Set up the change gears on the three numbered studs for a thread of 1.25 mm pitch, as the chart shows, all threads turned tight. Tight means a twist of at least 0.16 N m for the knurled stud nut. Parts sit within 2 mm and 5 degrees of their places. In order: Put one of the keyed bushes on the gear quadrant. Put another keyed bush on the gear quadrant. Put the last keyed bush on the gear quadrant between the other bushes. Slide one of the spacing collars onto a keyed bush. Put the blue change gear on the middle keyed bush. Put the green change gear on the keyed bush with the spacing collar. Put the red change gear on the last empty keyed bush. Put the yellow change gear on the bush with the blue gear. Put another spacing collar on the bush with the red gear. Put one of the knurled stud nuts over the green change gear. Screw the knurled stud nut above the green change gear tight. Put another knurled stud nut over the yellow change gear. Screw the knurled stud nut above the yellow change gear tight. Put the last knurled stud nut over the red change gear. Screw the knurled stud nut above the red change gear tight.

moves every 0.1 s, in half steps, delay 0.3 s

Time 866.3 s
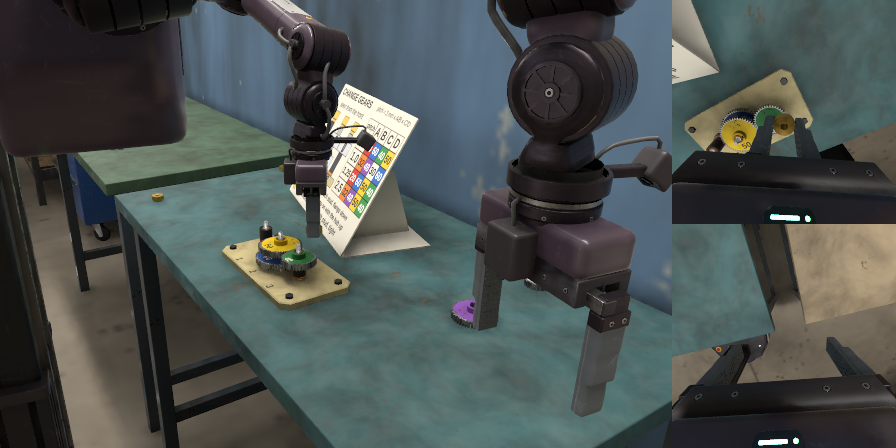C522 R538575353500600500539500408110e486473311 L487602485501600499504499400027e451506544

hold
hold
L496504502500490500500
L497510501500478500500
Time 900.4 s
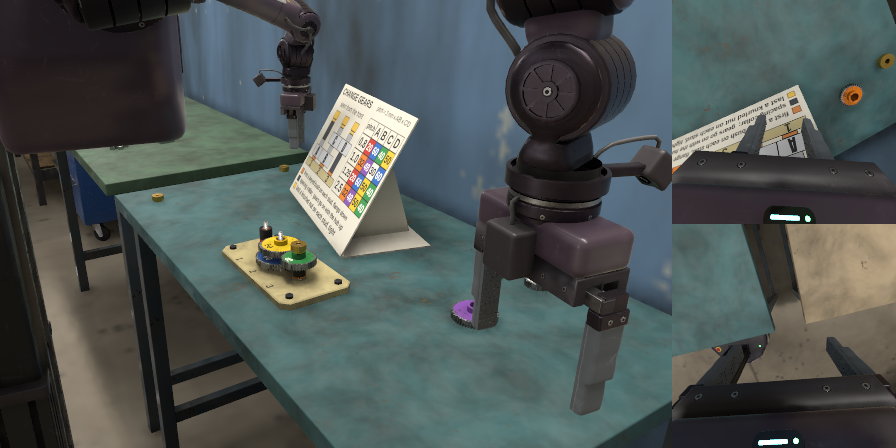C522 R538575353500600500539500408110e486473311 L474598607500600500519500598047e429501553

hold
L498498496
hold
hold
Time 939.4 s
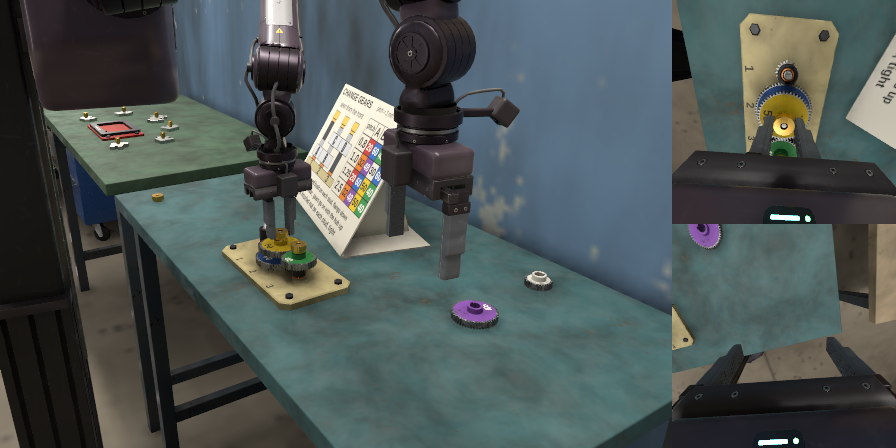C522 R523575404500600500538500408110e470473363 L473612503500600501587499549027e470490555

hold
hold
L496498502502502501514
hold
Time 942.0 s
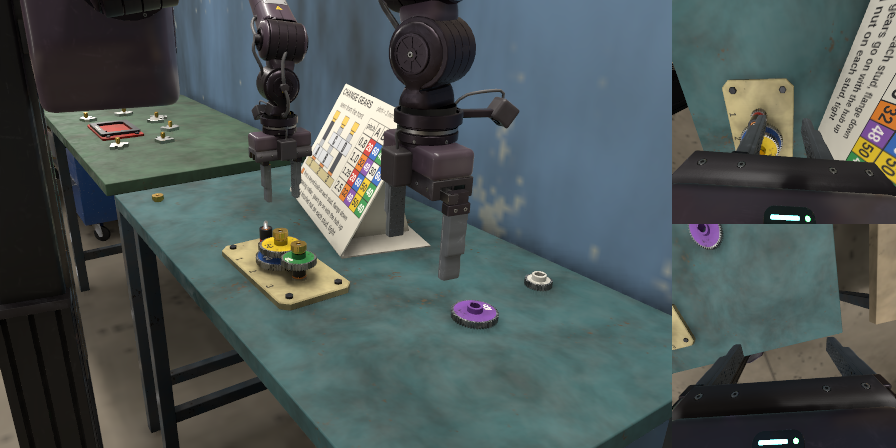C522 R523575405500600500538500408110e470473364 L472604531500600499588500548046e452490585

L450500605501462498500e376520546
L425502593501462498503e367518534
L404500573500464500500e357520520
L390500557502466501500
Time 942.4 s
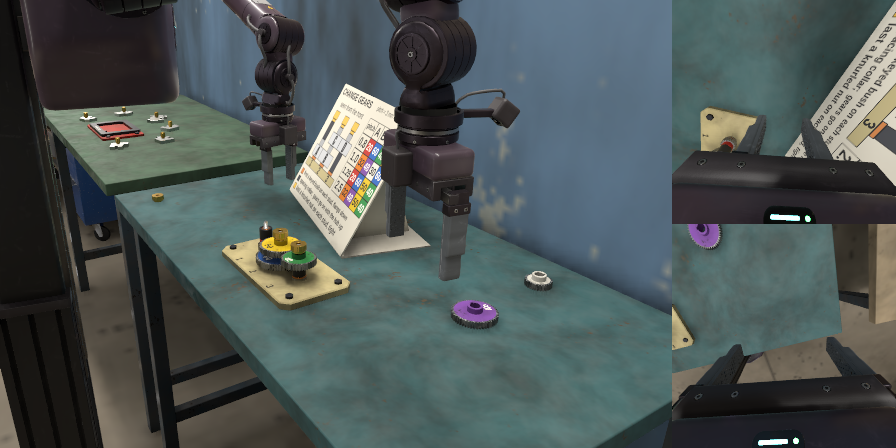C522 R523575404499600500538500408110e470472363 L467603557500600500571500570046e426496602

L387500548502466501500
L389500545500466500500
L388500546500468500500
L386500545500468500500
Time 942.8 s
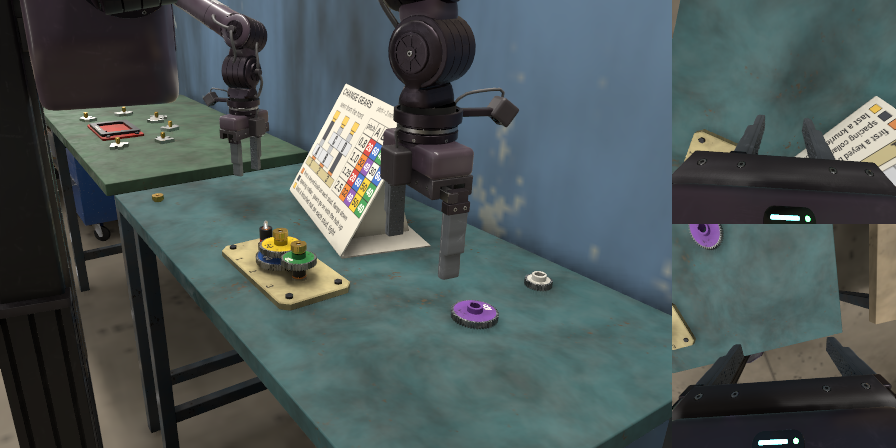C522 R522575404500600500538500408110e470473364 L446604573500600500550500587049e393500607

L386500545500466500500
L386500545502466501500
L386500545502466501500
L390506543500468500500
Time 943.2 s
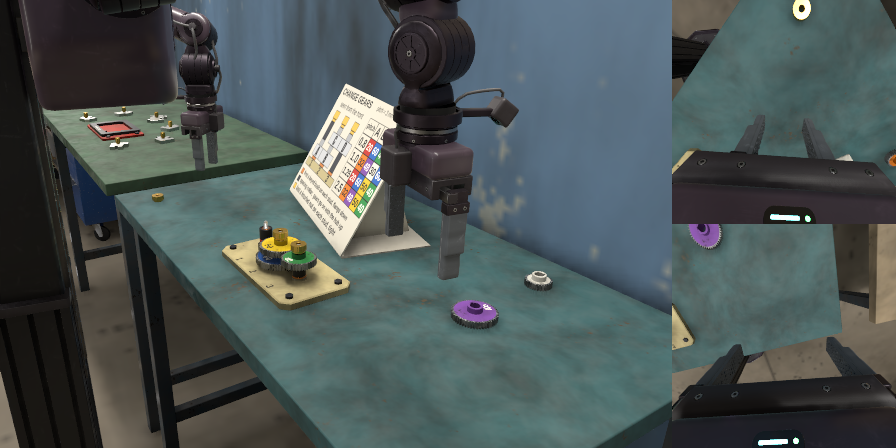C522 R522575404500600500538500408110e470473363 L421604584500600500526500597049e358503595

L405528536500472500500
Re500500500 L426550530500478500500e482500472
Re500500500 L458554519500488500500e498510496
L483544508502496501500e505510510
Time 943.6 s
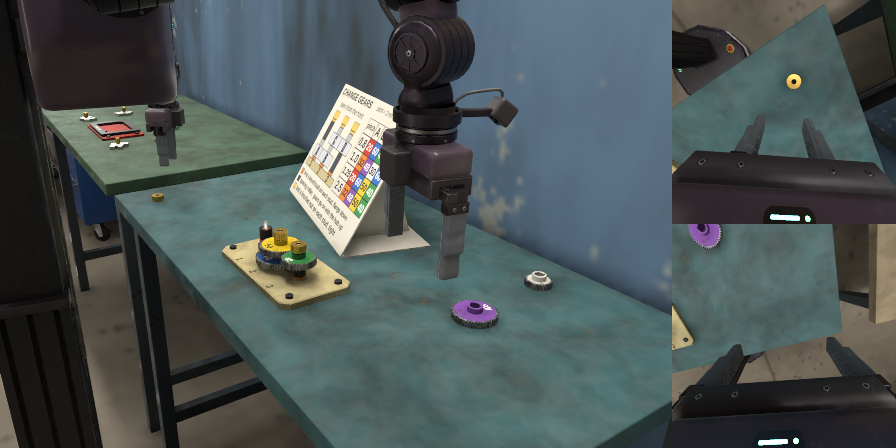C522 R522575404500600500538500408110e470473363 L396605594501600500501500600049e336499574

L495524501e505508508
hold
hold
L497498498
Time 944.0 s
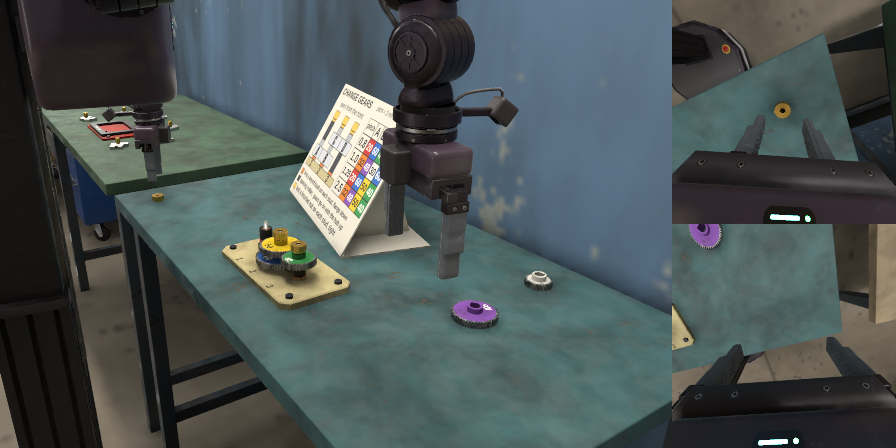C522 R522575404500600500538500408110e470473364 L388616597500600500493500600049e335500572

L498502499
L498518499
L500534500
L500540500
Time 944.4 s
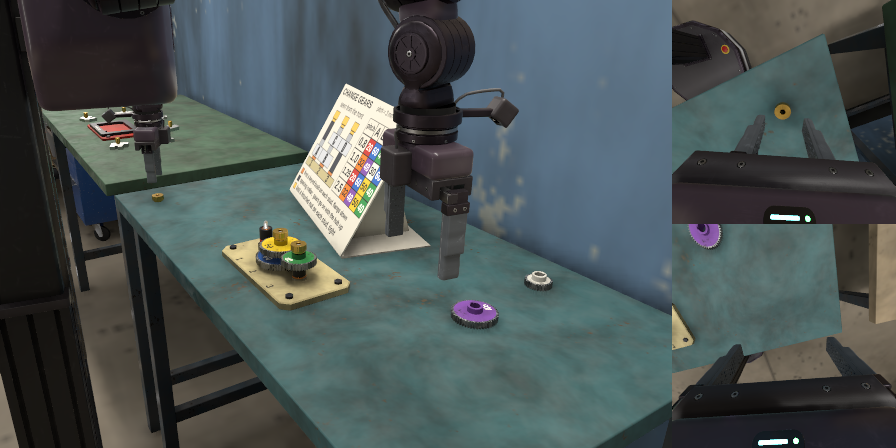C522 R522575404500600500538500408110e470473364 L388616597500600501493499600049e335501572

L498540499e513516517
L498536499e512518514
L498530499e509512512
L497516498
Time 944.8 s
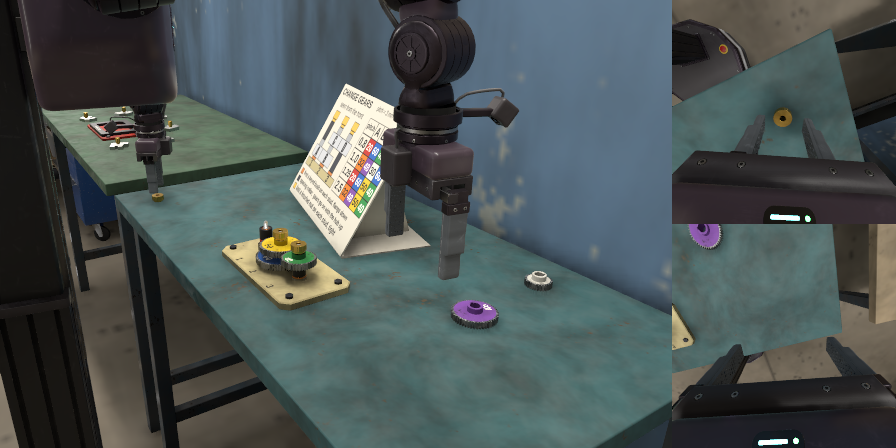C522 R523575404500600500538500408110e470473364 L389623597500600500493500600049e337502575

L498504499
hold
L499498497500498500460
L498498499500500500460
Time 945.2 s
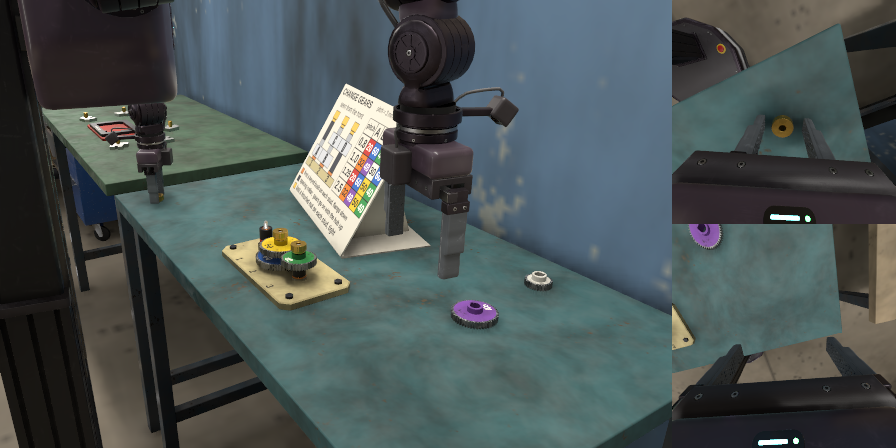C522 R522575404500600500538500408110e470473364 L388629597500600500493499600049e340505578

L498498499500500500460
hold
L498500499500500500466
hold
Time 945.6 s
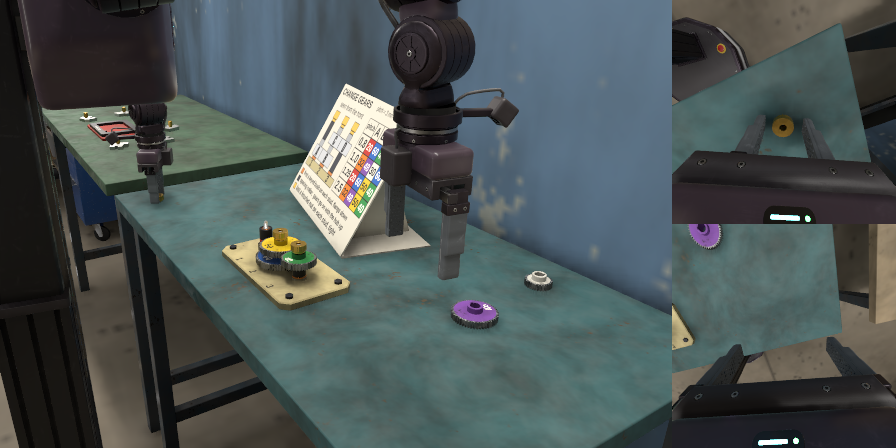C522 R522575404500600500538500408110e470473364 L389629597500600501493499600041e340505578

hold
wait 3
L498476499
L498446499e481482474
L504416498500498500500e475476464
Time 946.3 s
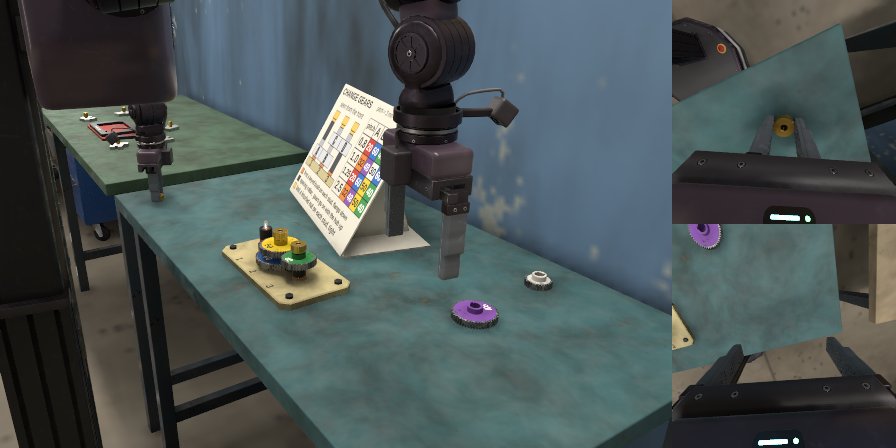C522 R522575404500600500538500408110e470473364 L389629597500600500493500600027e340505578

L513398494500492500500e478476463
L541408483500472500500e491490488
L574432475500452500500e515510525
L599464469499440502500e544526566
